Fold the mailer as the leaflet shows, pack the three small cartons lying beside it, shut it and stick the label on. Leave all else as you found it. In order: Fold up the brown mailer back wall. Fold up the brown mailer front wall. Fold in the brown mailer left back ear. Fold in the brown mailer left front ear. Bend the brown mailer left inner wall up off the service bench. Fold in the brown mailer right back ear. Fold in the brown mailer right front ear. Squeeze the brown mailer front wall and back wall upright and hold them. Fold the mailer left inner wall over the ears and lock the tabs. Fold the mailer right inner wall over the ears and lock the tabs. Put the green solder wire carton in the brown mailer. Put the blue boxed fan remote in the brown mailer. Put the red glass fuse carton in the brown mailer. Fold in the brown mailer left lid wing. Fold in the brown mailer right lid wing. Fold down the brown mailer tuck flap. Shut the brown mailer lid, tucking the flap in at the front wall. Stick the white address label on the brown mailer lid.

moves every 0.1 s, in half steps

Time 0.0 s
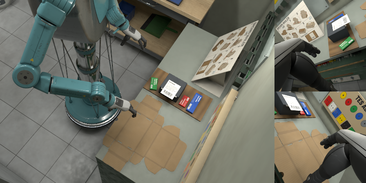C563 R505797371500600500599500486096t515488623i521606624m504606625e413724376 L517791467500600500401500515096t515512623i521394624m504394625e476750542

hold
B497498497
B490493490
B480487481
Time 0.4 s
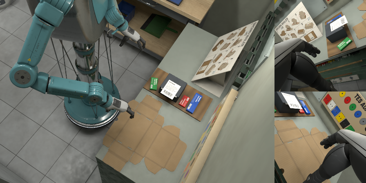C563 R500797369500600500599500484096t515488623i521606624m504606625e410724376 L514791464499600500401499517096t515512623i521394624m504394625e475750540

B470480471
B461475463
B454471457
B449468453
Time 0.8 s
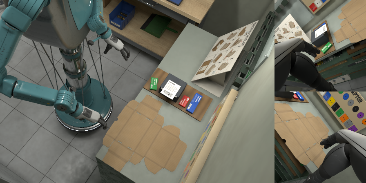C563 R466797355500600500596500472096t515488623i521606624m504606625e381724373 L491791448499600500404499528096t515512623i521394624m504394625e463750530

B447467450
B446467449
B448468450
B451469453
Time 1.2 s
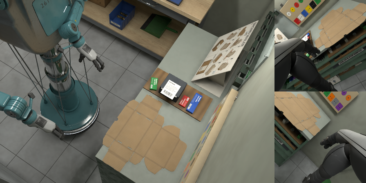C563 R420797344500600500591500458096t515488623i521606624m504606625e338724374 L459791431500600500409500543096t515512623i521394624m504394625e444750517

B457472458
B464477465
B473483474
B482489483
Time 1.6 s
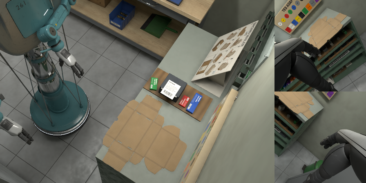C563 R390797340501600500586500449096t515488623i521606624m504606625e309724380 L437791424500600500414500551096t515512623i521394624m504394625e430750509

B492495492
hold
hold
hold
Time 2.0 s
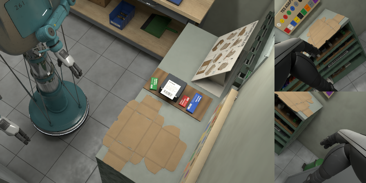C563 R389797340500600500586500448096t515488623i521606624m504606625e305724381 L437791423499600500414499552096t515512623i521394624m504394625e428750509

hold
hold
hold
hold
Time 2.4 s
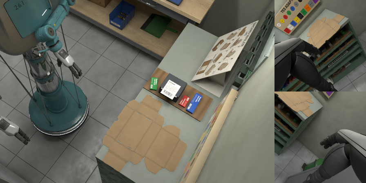C563 R388797340500600500586500448096t515488623i521606624m504606625e306724381 L436791423500600500414500552096t515512623i521394624m504394625e428750509

hold
R500502500 L500502500
R500508500e500508500 L500508500e500508500
R500516500e500516500 L500516500e500516500
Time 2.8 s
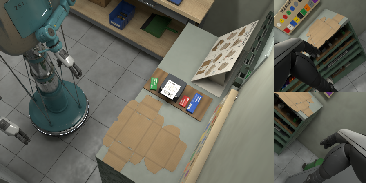C563 R388798340500600500586500448096t515488623i521606624m504606625e306725380 L436792423500600500415500552096t515512623i521394624m504394625e428750509

R500524500e498522498 L500524500e500526500
R500528500e500528498 L500528500e500530500
R500536500e500536500 L500534500e500538500
R500542500e500540500 L500542500e500542500
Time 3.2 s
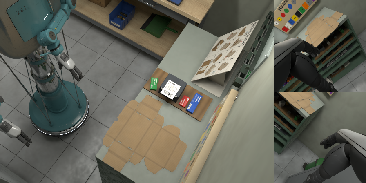C563 R388805340500600500586500448096t515488623i521606624m504606625e306730380 L436799423500600500415500552096t515512623i521394624m504394625e428756509

R500548500e502544500 L500548500e500544500
R500552500e504546501 L500554500e500544500
R500550500e502544502 L500552500e500544500
R500548500e502542500 L498548500e500544500
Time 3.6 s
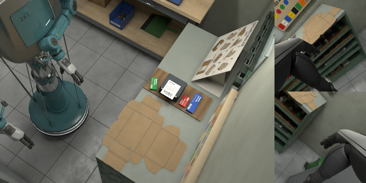C563 R388816340500600500586500448096t515488623i521606624m504606625e306740380 L436810423499600500414499552096t515512623i521394624m504394625e428766509

R500544500e500540498 L498542500e500544500
R500542500e500542500 L500542500e500544500
R500542500e500542500 L500542500e502544500
R500544500e500542500 L500542500e502544500
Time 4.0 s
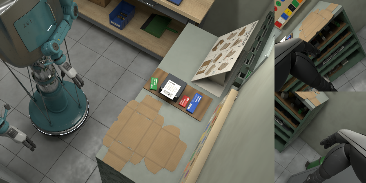C563 R388825340500600500586500448096t515488623i521606624m504606625e306749380 L436819423499600500414499552096t515512623i521394624m504394625e428775509

R500540500e500540498 L500540500e502544500
R500542500e500540500 L500542500e502544500
R500542500e500540500 L500542500e504544499
R500544500e502542500 L502544500e508544499
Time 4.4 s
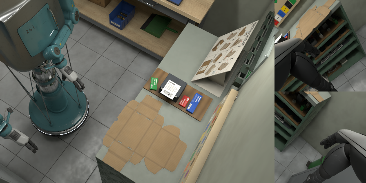C563 R388834340500600500586500448096t515488623i521606624m504606625e306757380 L436828423499600500415500552096t515512623i521394624m504394625e428784509

R500542500e500542500 L502544500e510544498
R500546500e502542500 L500546500e512544498
R500544500e502542500 L498544500e512542498
R500542500e502540500 L500542500e512542498
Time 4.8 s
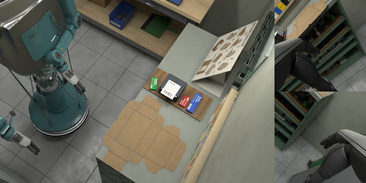C563 R388843340500600500586500448096t515488623i521606624m504606625e306766380 L436837423500600500414500552096t515512623i521394624m504394625e431793508

R500542500e502540498 L500542500500500502500e510542498
R500546500e502540500 L500548500e508544499
R500544500e502540500 L498548500502500502500e504544499
R498542500e502540500 L498548502502500502500e502544498
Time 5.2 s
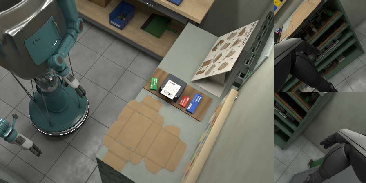C563 R388852340500600500586500448096t515488623i521606624m504606625e307775380 L436847423498600501415498552096t515512623i521394624m504394625e432802508

R500542500e502540500 L498550500e500544500
R500542500e502540500 L498550502501500504500e502544500
R500540500e502538498 L496546501e502544500
R500542500e502538498 L498548502502500502500e502544500
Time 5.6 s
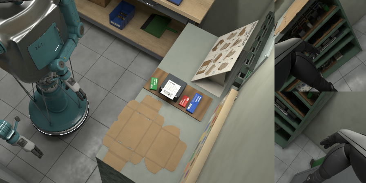C563 R388861340500600500586500448096t515488623i521606624m504606625e307783380 L435857424496600502415496552096t515512623i521394624m504394625e433812508

R500544500e504540499 L498550500502500502500e500544498
R500542500e502538500 L498548500503500504500e502544498
R500540500e502538500 L496548503e502544500
R500544500500500502500e504538499 L496552503501500504500e502544500
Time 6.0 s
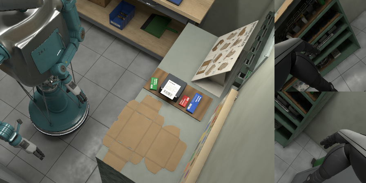C563 R388870340500600500586500448096t515488623i521606624m504606625e307791380 L435867424495600503415494552096t515512623i521394624m504394625e433821507

R500544500e504538499 L496552503503500504500e500544500
R500540500e502536500 L498548502503500504500e502544498
R500542500e502536500 L498548500e502544500
R500542500e502536500 L498550502501500504500e502544500
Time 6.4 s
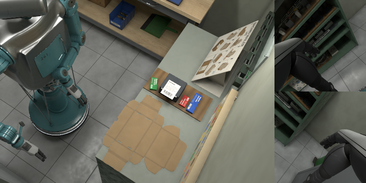C563 R388879340499600500586501448096t515488623i521606624m504606625e308799380 L434878425492600504415491552096t515512623i521394624m504394625e433830507

R500542500e502536500 L496550503503500504500e502544500
R500540500e502536500 L496548503503500504500e502544498
R500540500e502536502 L496548501503500504500e502544498
R500538500e502534500 L496544501503500504500e502544498
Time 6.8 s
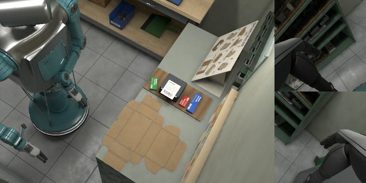C563 R388887340499600500586501448096t515488623i521606624m504606625e309806380 L433888425489599506415487551096t515512623i521394624m504394625e433839507

R500532500500500498500e500530500 L496538503e504544497
R500524500e500522500 L496530503500500502500e504536499
R500516500e500516500 L498522502500500502500e502522500
R502508500 L498512500500500502500e500510500
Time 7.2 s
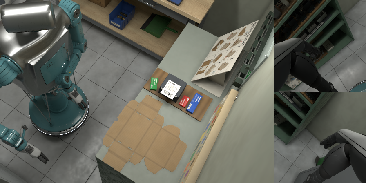C563 R388892340500600500586500448096t515488623i521606624m504606625e308811379 L433894426488599507415486551096t515512623i521394624m504394625e434847507

hold
hold
L500502500
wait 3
Lt500502499i500497498m500499499
Lt500509496i500489495m500493497
